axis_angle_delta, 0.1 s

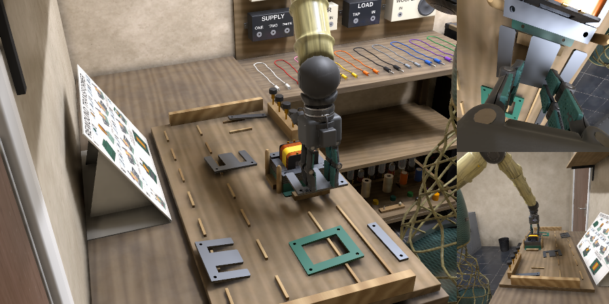R 727 11 98, 3 12 -99, -97 25 0, 39. Camera 1353 738 728, -41 -76 -51, -86 50 -5

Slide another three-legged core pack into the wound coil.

position: 0.0 -0.2 0.1; rotation: -0.75 0.66 -0.03 0.1; gripper: 2.9
